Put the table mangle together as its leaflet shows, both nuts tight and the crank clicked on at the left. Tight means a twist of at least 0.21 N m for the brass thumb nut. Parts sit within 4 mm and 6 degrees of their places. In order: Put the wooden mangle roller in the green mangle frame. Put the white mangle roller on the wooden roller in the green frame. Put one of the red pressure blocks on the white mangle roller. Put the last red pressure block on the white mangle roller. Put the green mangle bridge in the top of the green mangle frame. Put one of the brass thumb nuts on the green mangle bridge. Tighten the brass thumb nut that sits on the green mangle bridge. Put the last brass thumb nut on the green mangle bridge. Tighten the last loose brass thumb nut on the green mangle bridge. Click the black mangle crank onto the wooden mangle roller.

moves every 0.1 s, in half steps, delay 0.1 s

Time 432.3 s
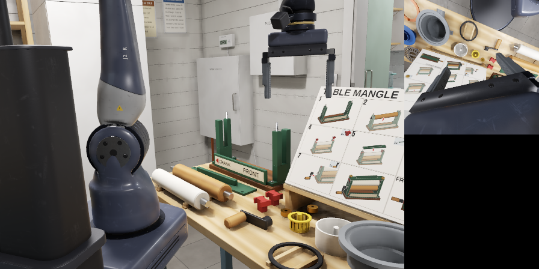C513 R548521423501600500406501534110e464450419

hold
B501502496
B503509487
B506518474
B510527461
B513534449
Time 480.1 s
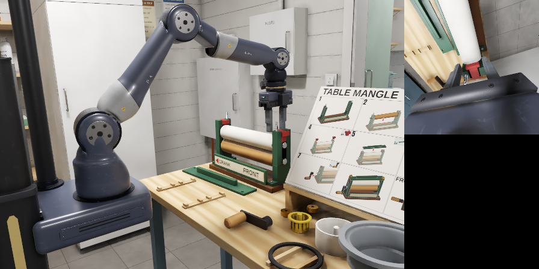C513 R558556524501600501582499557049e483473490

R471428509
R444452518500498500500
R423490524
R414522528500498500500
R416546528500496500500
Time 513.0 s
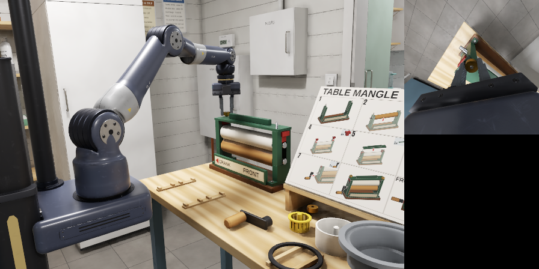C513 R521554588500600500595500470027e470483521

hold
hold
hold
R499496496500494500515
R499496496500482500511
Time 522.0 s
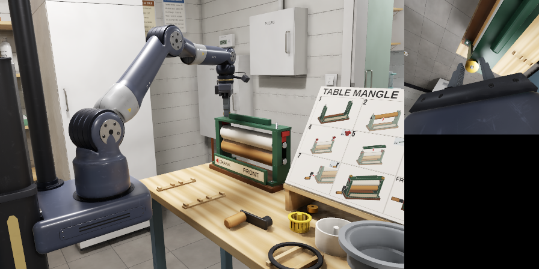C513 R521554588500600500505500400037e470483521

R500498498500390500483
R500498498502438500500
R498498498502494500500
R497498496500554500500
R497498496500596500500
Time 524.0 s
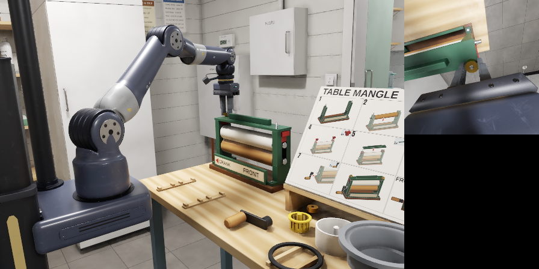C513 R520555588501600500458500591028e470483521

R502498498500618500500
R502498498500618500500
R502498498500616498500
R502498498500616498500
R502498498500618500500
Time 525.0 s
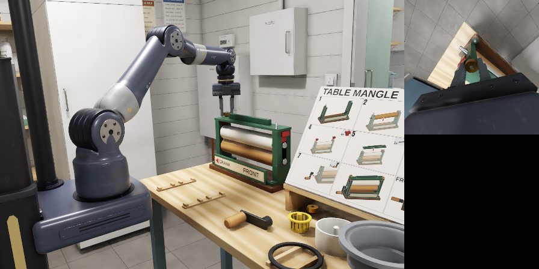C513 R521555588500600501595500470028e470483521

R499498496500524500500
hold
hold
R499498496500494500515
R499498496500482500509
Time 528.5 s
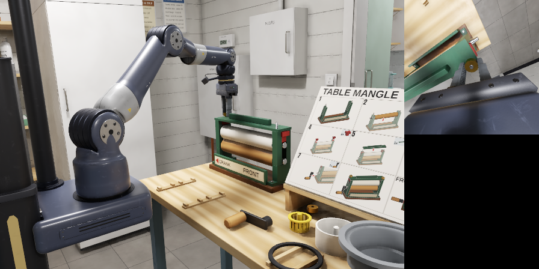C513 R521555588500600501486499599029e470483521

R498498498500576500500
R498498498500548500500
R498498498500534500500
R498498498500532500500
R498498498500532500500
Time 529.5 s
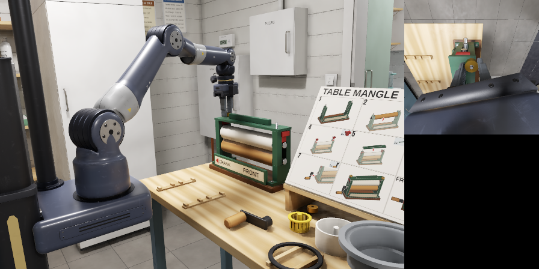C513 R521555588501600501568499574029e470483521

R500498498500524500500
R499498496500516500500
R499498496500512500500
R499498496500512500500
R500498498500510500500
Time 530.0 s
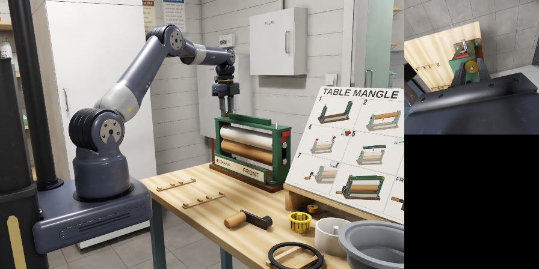C513 R521555588501600500580499560028e470483521

R500498498500510500500
R500498498500518500500
R500498498500528500500
R500498498502534500500
R499498496502532500500
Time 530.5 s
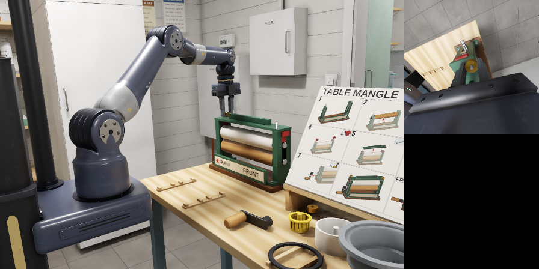C513 R521555588501600500590499544027e470483521

R499498496500526500500
R500498498500494500500
hold
hold
hold
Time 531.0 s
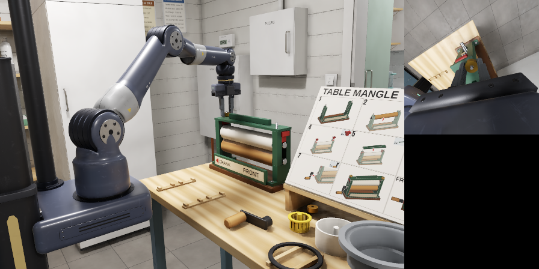C513 R521555588501600500593499538027e470483521

hold
R500498498500514500500
R500498498500528500500
R500498498500524500500
hold
R499498496502506500500
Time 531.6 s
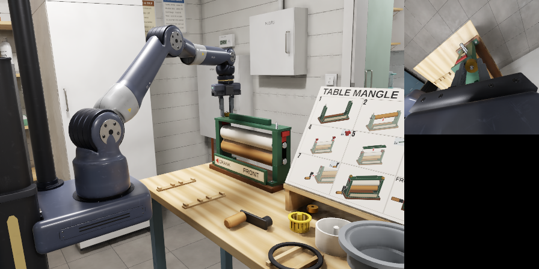C513 R521555588500600500596500527027e470483521

hold
R499498496500504500500
hold
hold
R499498496500504500514
R499498496500504500513
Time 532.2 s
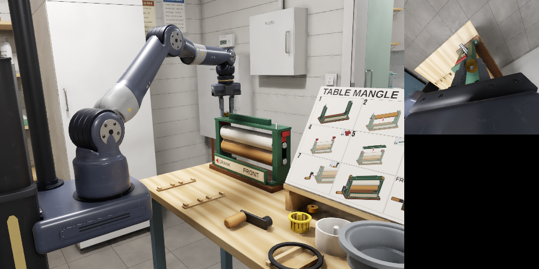C513 R521555588500600501597499525033e470483521

hold
hold
hold
hold
R498478498
R499454496
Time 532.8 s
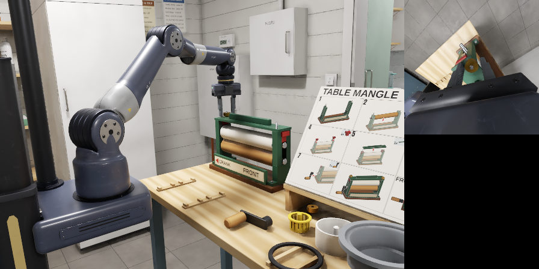C513 R521552588500600501597499524040e470483521

R501432486500502500500
R506422468500506500488
R515430440502512500500
R521452415502520500500
R526472398502524500500
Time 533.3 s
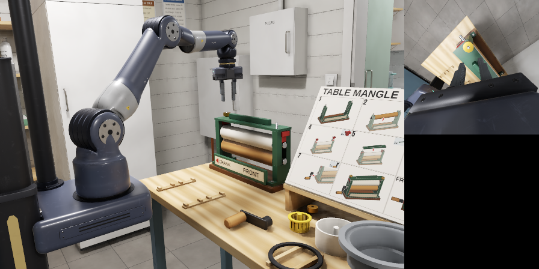C513 R524537576501600502599499515028e468474511

R527486393502524502500
R527496391502526502500
R526504389500526500500
R525512392500526500500
R525516394502526500500
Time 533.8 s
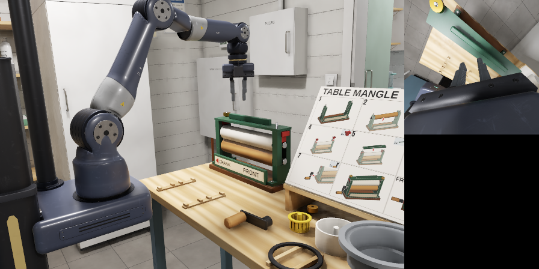C513 R531537547501600503600500491028e465463494

R525520394502528498500
R524522396502528498500
R525524394502528500500
R525526396500528500500
R524530396500528498500
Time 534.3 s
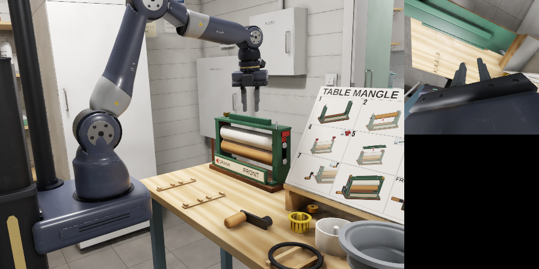C513 R540544516503600505593499462028e464459482

R522530398502526498500
R524530398502526500500
R526534398500528500500
R524536398500528498500
R524538400502528498500
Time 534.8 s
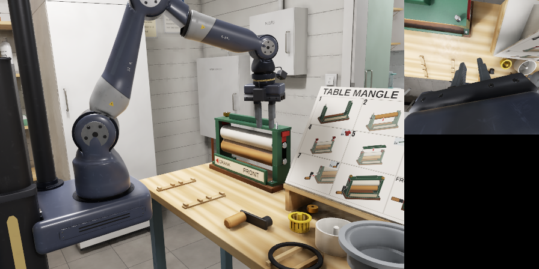C513 R547554488505600506580499440028e468459473

R524540400502528498500
R523542402500526498500
R521546405500526498500
R523554406500526498500
R522560410502526498500
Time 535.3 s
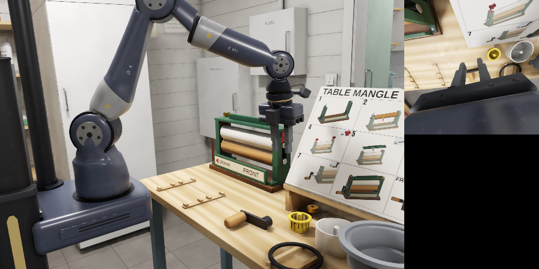C513 R553566464507600506564499423028e476464463

R522564419502524498500
R517570428500520498500
R513570441500516498500
R507558462500510498500
R503542483498506498500
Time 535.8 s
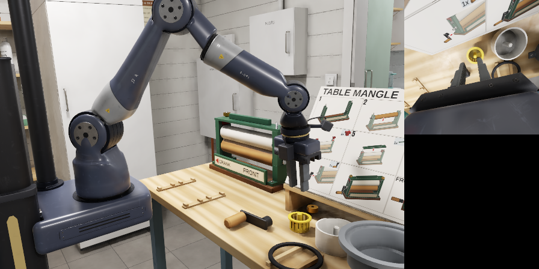C513 R558585446510599505549500413028e487473454

R501522494
R500506498
hold
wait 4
R498500502
hold
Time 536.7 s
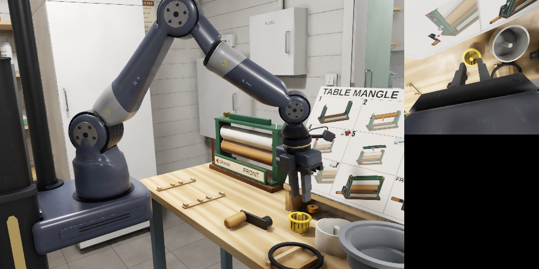C513 R558587446510599504549499413028e488474454

hold
hold
R496514501
R496530501502500500500
R496540501
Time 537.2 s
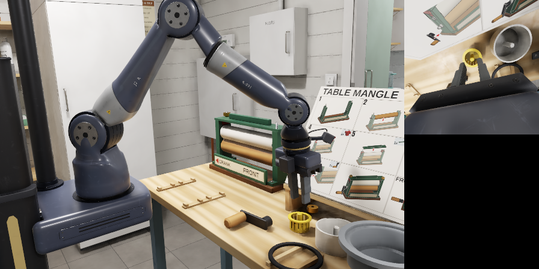C513 R557590446510599505549499413028e490475454

R498540500
R498536500
R498528500
R498516500
hold
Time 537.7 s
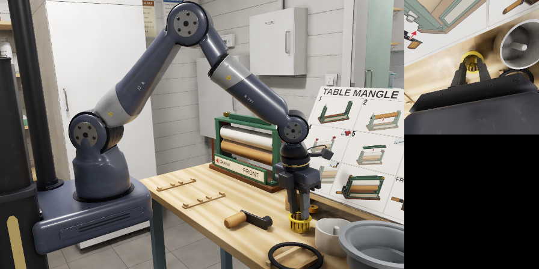C513 R557599446510599505549500413028e494480453

hold
R500498500500500500472
hold
hold
hold
hold
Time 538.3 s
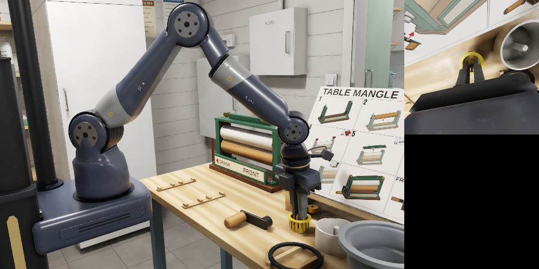C513 R557599446510599505549500413010e494480453

hold
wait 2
R494488491
R490478479
R485484464
R481498455
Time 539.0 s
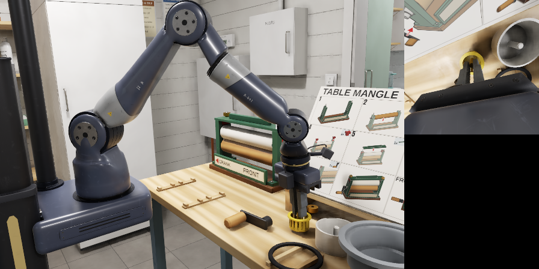C513 R556596442510599505549499413010e492478451

R488510466
R493516485500500500518
R497512496
R498504498
hold
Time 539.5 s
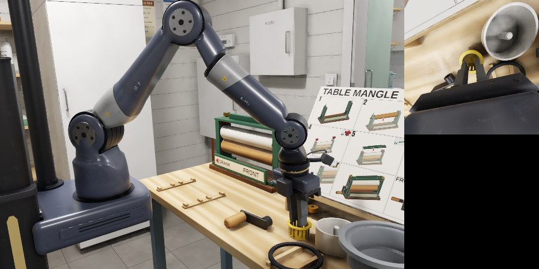C513 R554599437510599505549500413028e492479448

hold
hold
R500480502
R496458501500500498512
R481436497506498489500
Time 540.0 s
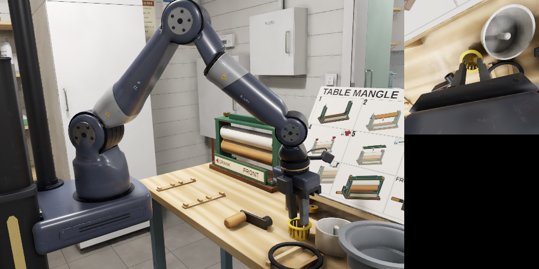C513 R554593437512599506549499413037e490477448

R463424497514498475500
R446422496522496463500
R437426499525494459500
R445446520525496459500
R466472545523496461500
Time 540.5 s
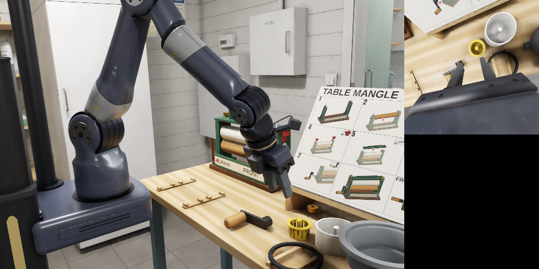C513 R540575439544586526552500415040e466460447

R504510556524496463500
R535542557524496463500
R555562553525496461500
R560566552527494458500
R562564548525496459500
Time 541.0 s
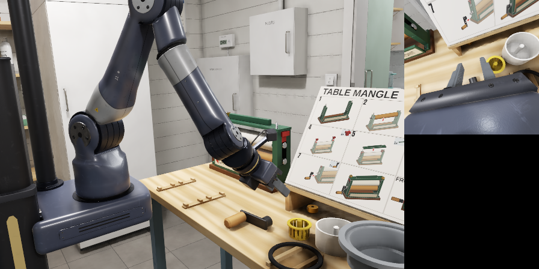C513 R550588454568558545556500417040e482472440

R561558544520498466500
R552544537514498477500
R538528530
R522514518
hold
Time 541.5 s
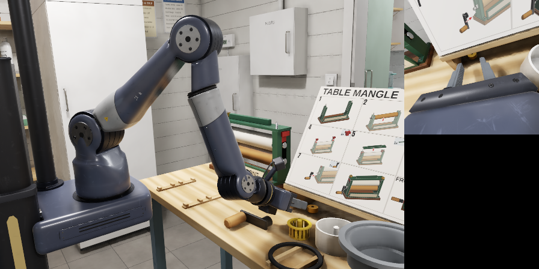C513 R561597461574544550556499417040e498489438

hold
hold
hold
R512506508
R523512516
R526514520500500498500
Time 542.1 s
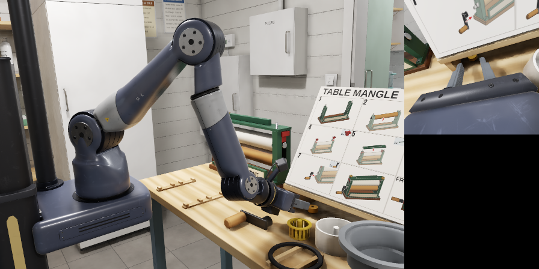C513 R564599464574544551557500417040e499491440

R524514518
R523514516
R523512514
R523512514
R521512516
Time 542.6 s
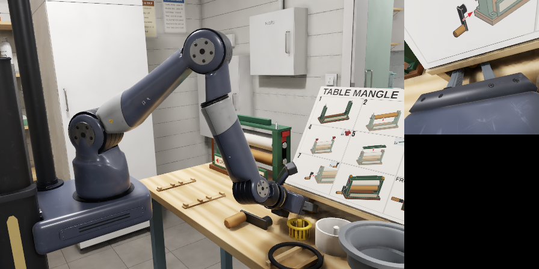C513 R570602468575544550556499417040e504496444

R521510514
R517510513
R510506508
hold
hold
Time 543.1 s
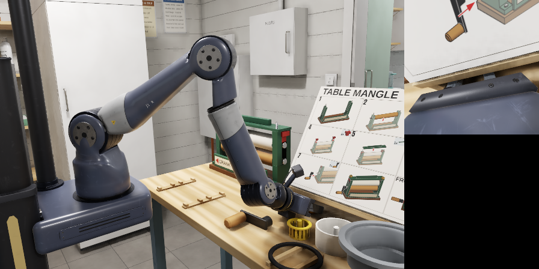C513 R574605470575544550556499417040e506498446

R498498498500500500460
hold
hold
hold
hold
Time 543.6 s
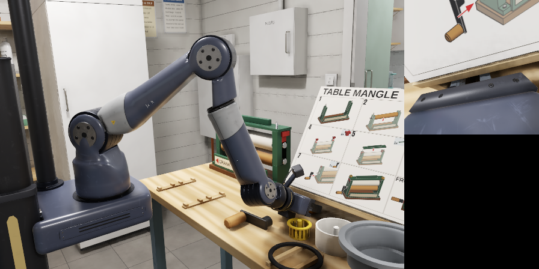C513 R574605470575544550556499417028e506498446

hold
R484490491
R468482480
R451470466
R438462461
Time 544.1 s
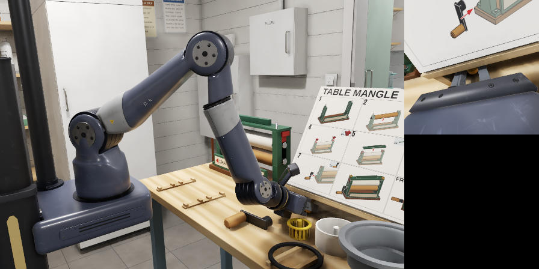C513 R566600465575544550556499417027e502494442

R432454460
R433446466502496500500
R443430488500490500500
R458418514500486500500
R474410537500482500500
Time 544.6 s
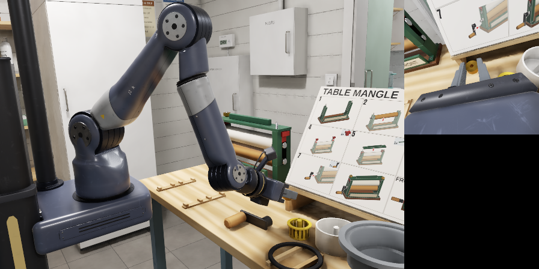C513 R551582461571544555562499422027e488478438

R485406550500480500500
R493408560500482500500
R500412565502486500500
R507418570502488500500
R511422571500492500500
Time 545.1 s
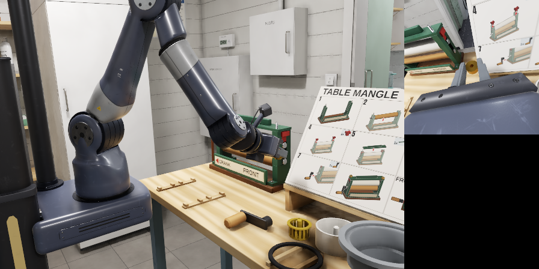C513 R551561476563544564572500430027e472463451

R516424574500494500500
R518430576
R519436580502494498500
R518438584500488498500
R517446590500476500500
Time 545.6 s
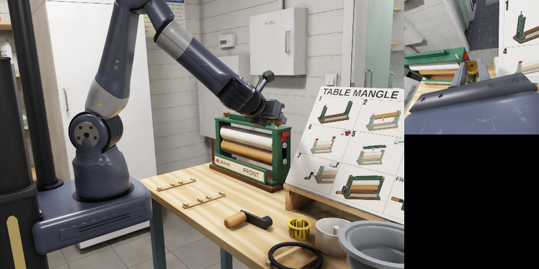C513 R556540501557544569578499437027e462457462

R513460593500466500500
R509492582502462500500
R504522564502464500500
R502538534502478500500
R500536512
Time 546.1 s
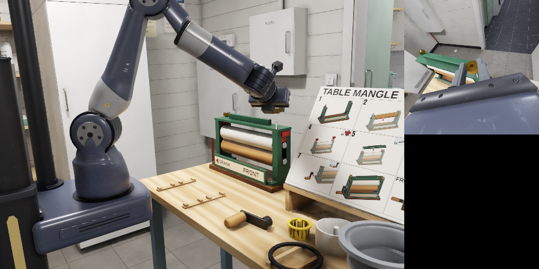C513 R558543518536544582592500460027e472462466

R498520500
hold
hold
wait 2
R500502498
R499504496
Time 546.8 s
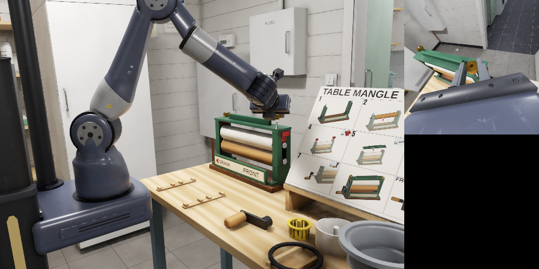C513 R558545518536544582592499460027e474463466

R499506496
R498508498
R498510498
R498510500
R498510500
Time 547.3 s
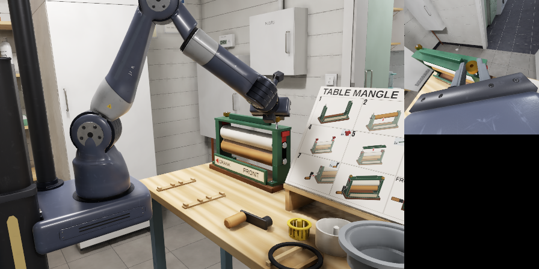C513 R558548517536543582592499460027e476464466

R498510500
R498510498
R498510498
R500510500
R500508500
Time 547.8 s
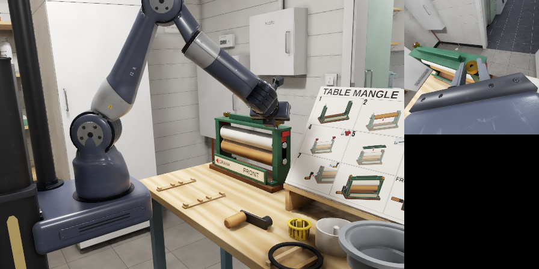C513 R558551517536544582592499460027e478465466

R498506500
hold
hold
R498498500
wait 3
R498498500500500500515
hold
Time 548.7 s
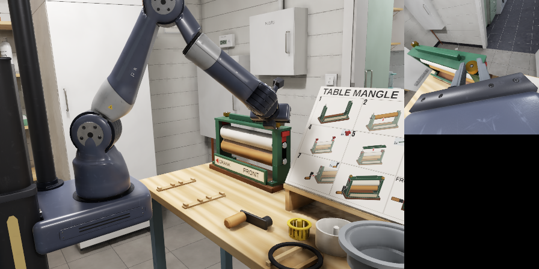C513 R558551517536544582592499460027e478465466

hold
R500500498
R500500498494500503500
R498502500481498508500
R496502503470498514500
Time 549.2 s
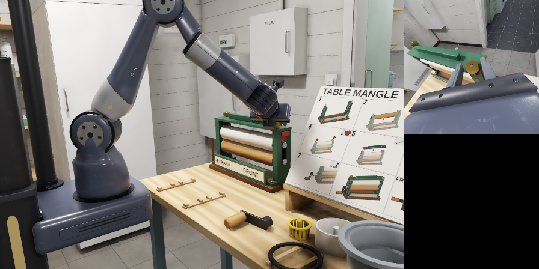C513 R558551517535547581592500460042e476464467

R498504500459500518500
R498506498451500521500
R497504496447500522500
R497504496447500524500
R499504494447500524500
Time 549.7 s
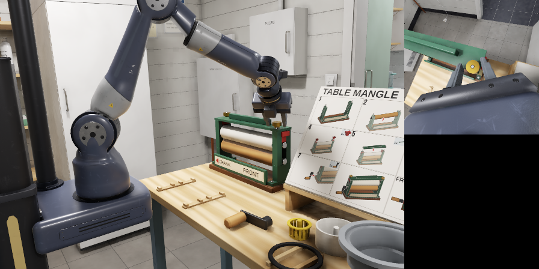C513 R557553518523581554592500461042e473462474

R499504492447500522500
R499500492447496520500
R497498492451486519500
R497498494458468514500
R497498494467444508500
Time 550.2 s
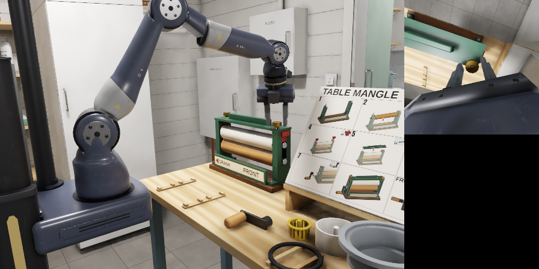C513 R557553516504599511595500468042e480469484

R497498496482418503500
R498500498496400501500
R498500498502394500500
R498498498502392500500
R498498498500392502500
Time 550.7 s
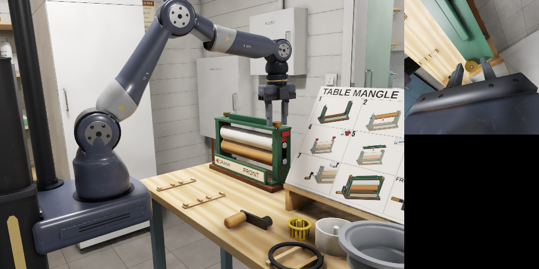C513 R557553516500600500581500559042e481471486

R498500498500392502500
R500500500502390500500
R500498498502392500500
R498498498500392500500
R498498498500390500500
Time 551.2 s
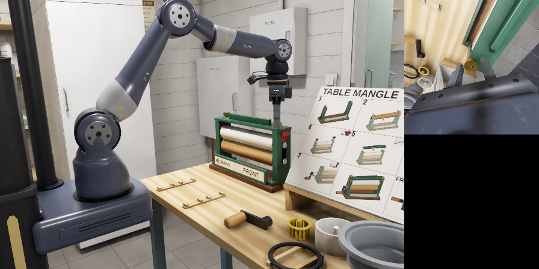C513 R557553516500600500491500600042e482471486

R498498498500390500500
R498498498500392502500
R498498500500392502500
R500500500502392500500
R500498498502390500500
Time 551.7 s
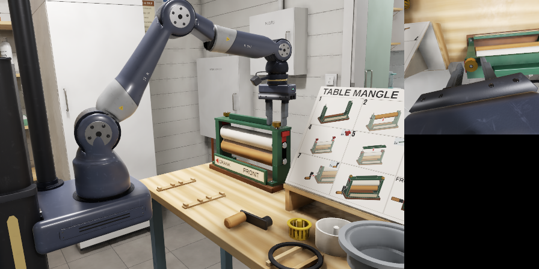C513 R557553516500600500410500544042e482471486

R497498496500392500500
R498498498500392500500
R498498500500390500500
R500498498502390500500
R500500498502392500500
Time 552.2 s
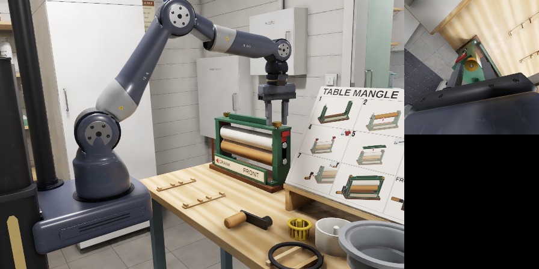C513 R557553516500600500417500445042e481471486

R500500498500392500500
R498498500500394500500
R498498498502398500500
R498500498502416500500
R498502498500442500500
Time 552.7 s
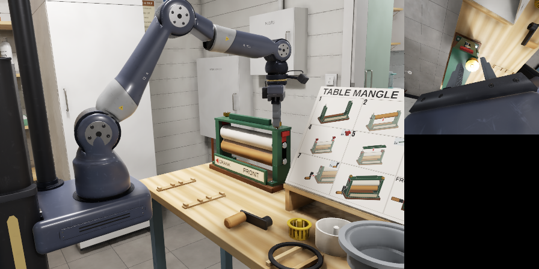C513 R557553516501600500489500401042e481470486

R498504498500464500478
R500502498500484500500
hold
hold
hold
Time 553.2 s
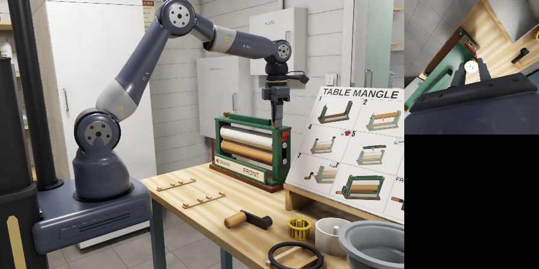C513 R557554516500600500512500401028e482471486

hold
R500498500500550500500
R500498500500600500500
R500498500500616500500
R500498500500618498500
R500498500500620498500
